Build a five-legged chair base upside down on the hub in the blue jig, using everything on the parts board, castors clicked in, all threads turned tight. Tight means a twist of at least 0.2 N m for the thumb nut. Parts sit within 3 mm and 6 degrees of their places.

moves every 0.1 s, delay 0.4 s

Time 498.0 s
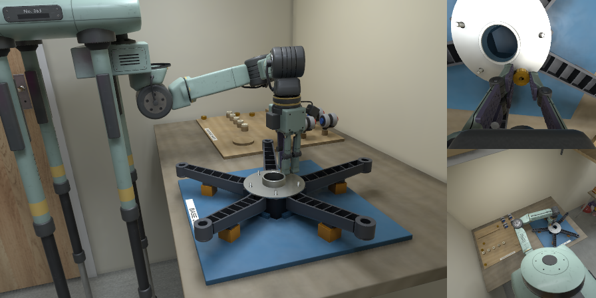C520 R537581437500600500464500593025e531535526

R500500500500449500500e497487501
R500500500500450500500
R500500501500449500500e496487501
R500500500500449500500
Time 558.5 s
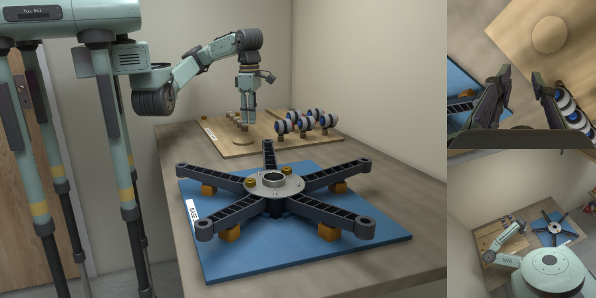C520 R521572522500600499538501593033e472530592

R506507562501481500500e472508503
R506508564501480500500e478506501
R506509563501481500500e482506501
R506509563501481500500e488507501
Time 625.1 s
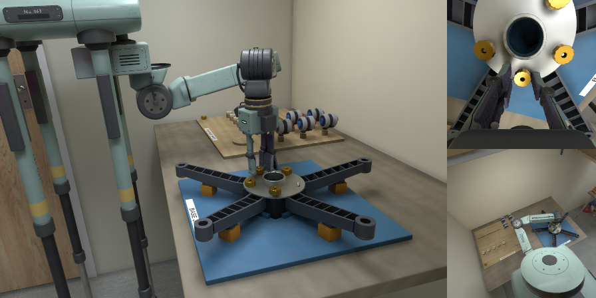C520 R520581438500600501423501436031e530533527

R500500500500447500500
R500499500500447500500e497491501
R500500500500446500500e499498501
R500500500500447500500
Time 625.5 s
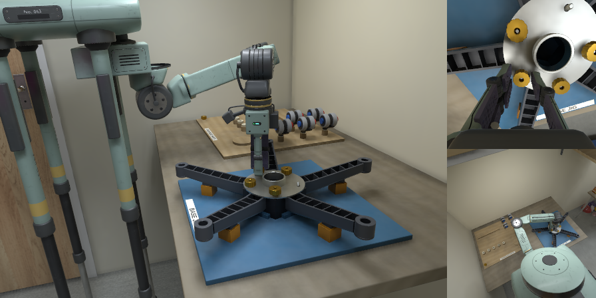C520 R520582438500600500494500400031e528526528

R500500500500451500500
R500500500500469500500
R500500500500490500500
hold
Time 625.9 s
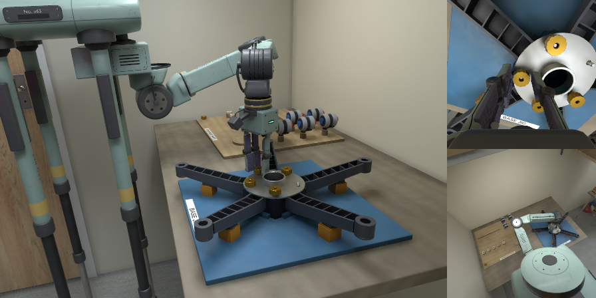C520 R520582438500600500569501427031e527522528

hold
R500500500499504500490
R500500500499510500500
R500500500500526500500e502505500
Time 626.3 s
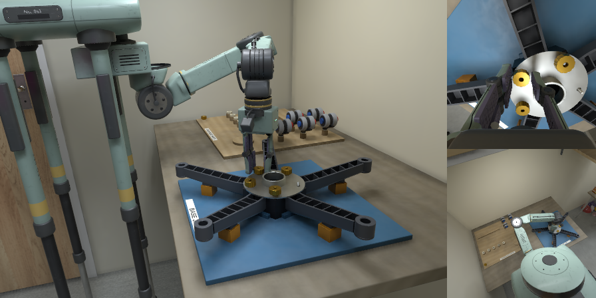C520 R520582438500600500591501457031e525518528

R500500500500541500500
R500500500500548500500
R500500500500547500495
R500500500500549500500e505515498
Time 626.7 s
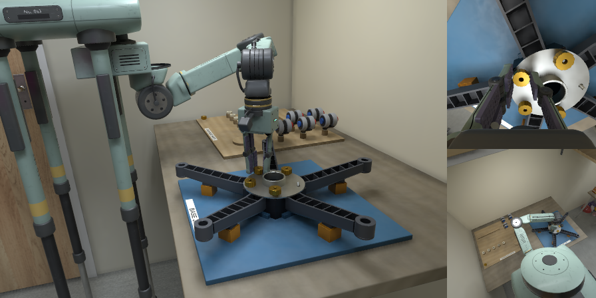C520 R520581438499600499585500447026e526519528

R500500500500549500500
R500500500500548500500
R501500500500548500500e503511498
R501500500500548500500
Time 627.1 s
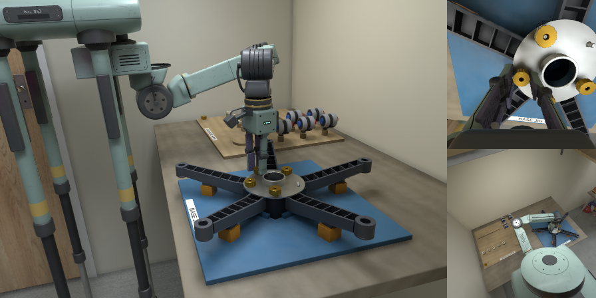C520 R520581438499600500529500404025e528526528

R501500500500548500500
R501500500500549500500e503513498
R501499500500548500500e499495502
R501499500499548500500e498492503
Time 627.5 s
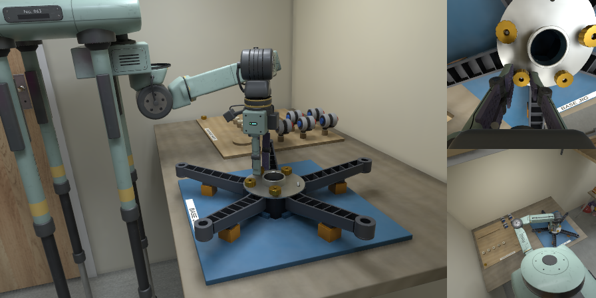C520 R520582438500600500457500410025e530532527

R501499500499544500500
R501499500500528500500
R501499500500510500500
hold
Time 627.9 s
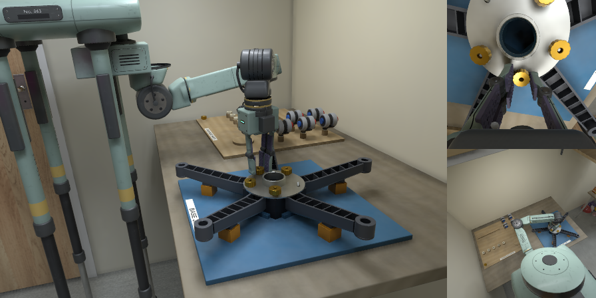C520 R520582438500600501407500463025e531535526

hold
R501499500500488499510
R501499500500474499506e498490502
R501499500500461500500
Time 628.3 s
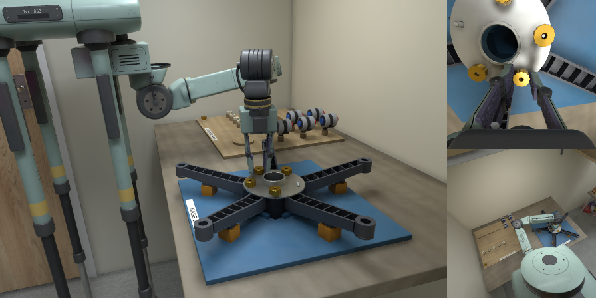C520 R520582438500600500400500496025e531537526

R500500500500451500500e496484503
R500501500500448500500
R499500501500446500500
R500500500500446500500e495483503
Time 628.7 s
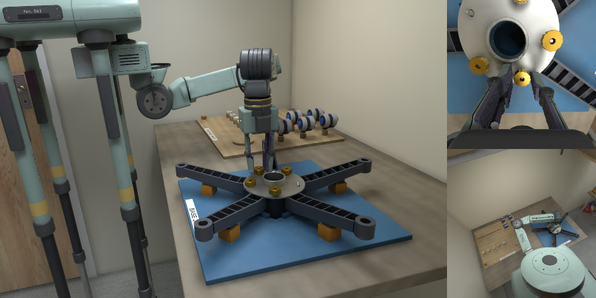C520 R520581438500600500404500470032e531535526

R500500500500446500500
R500500500500446500500e494482502
R500500500499447500500
R500499500500446500500e499498501
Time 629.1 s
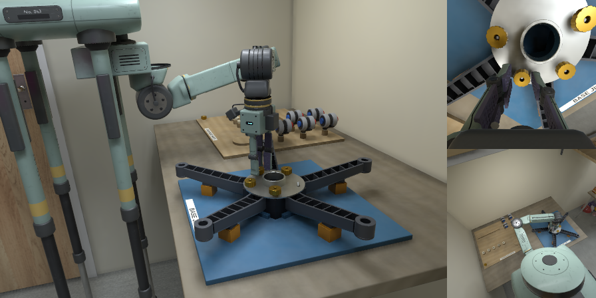C520 R520581438500600501454500411031e529529527

R500500500500447500500
R500500500500447500500
R500500500500449500500
R500500500500469500500
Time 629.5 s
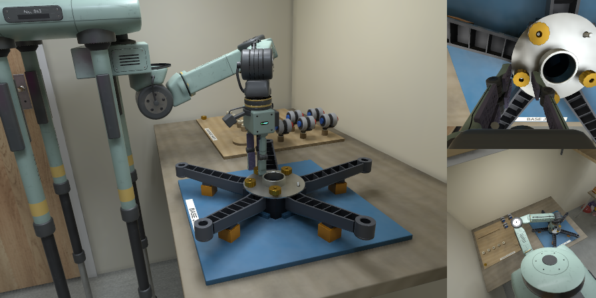C520 R520581438500600500534500406031e526521528

R500500500500489500500
hold
hold
R500500500500504500490
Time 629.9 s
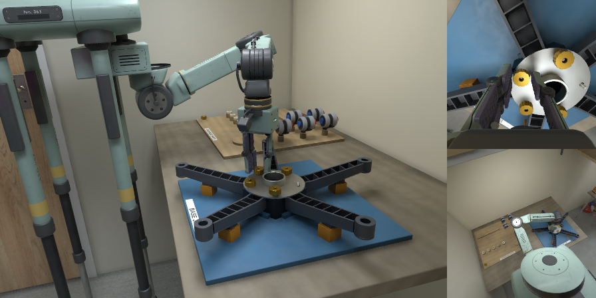C520 R520581438500600500589500454031e525518528

R500500500500511500500
R500500500500526500500e503507501
R500500500500541500500
R500500500500547500500
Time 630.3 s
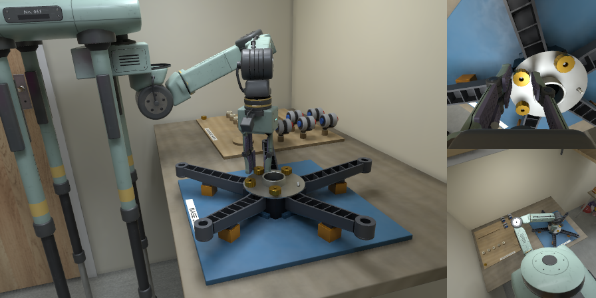C520 R520581438500600500590500457031e525517528

R500500500500548500495e506516499
R500500500500548500500
R500500500500549500500e504513499
R500500500500548500500
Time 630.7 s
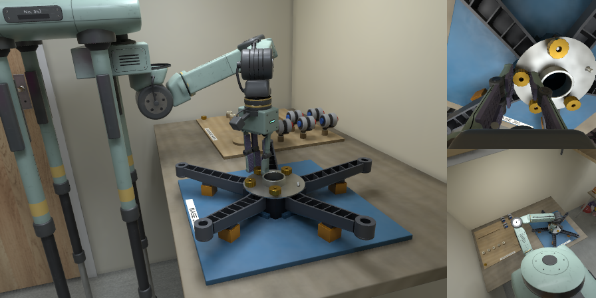C520 R520581438500600500561500421025e526521528

R500500501500549500500
R500500501500548500500e504515498
R500500501500548500500
R501500501500548500500e502511498
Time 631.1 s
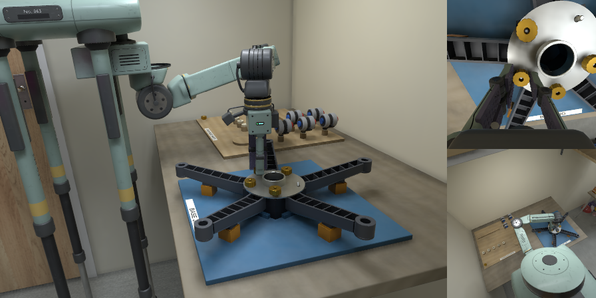C520 R520581438500600500492500400025e529527527

R501500501500549500500e501506499
R501500501500548500500e498493501
R501500501500545500500
R501500501500528500500
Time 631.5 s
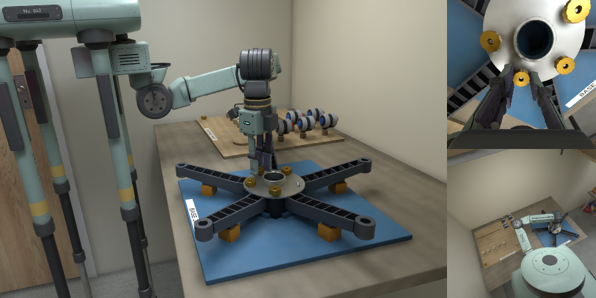C520 R520581438500600500427500432025e530534526

R501500501500510500500
hold
hold
R501500501501488500510e499493500
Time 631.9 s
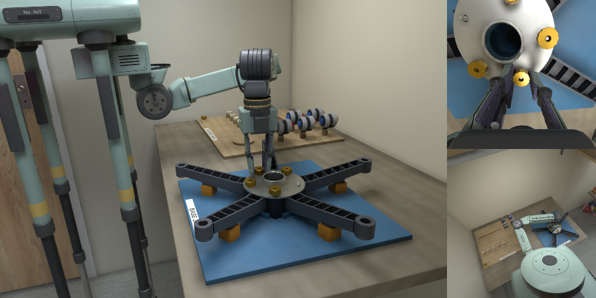C520 R520581438500600500400500492025e530535526

R501500501501474500506
R501500500500461500500
R500500500500451500500e496485503
R500499500500448500500
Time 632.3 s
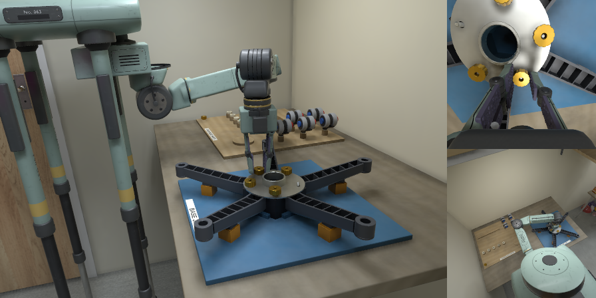C520 R520581438500600500400500494025e531536526

R500499500500446500500e495482503
R500500500500445500500
R500500500500446500500e494482502
R500500500500447500500
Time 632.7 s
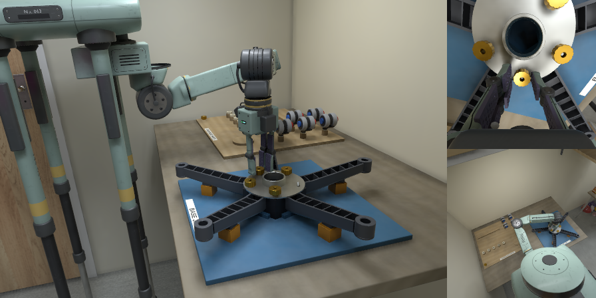C520 R520582438500600501422500437031e530531527

R500500500500448500500e499497501
R500500500500446500500
R500500500500446500500
R500500500500445500500e498495501
